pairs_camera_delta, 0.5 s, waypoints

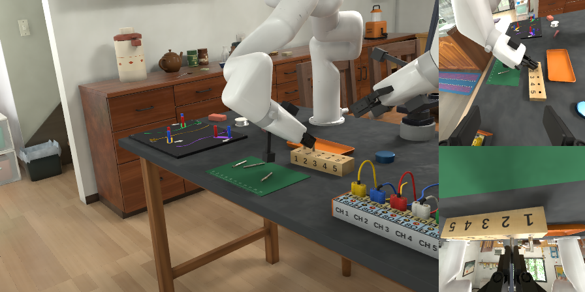R 235 -18 1227, 75 42 51, -45 -25 86, 4. L 335 -83 1023, -63 46 63, 68 -6 73, 89. Camera 454, -8 -95 -31

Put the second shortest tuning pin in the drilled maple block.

R: position x=+1 y=+12 z=+4 rotation rx=+0.1 ry=+0.2 rz=-0.4 grip=-4 | L: position x=+0 y=+0 z=+0
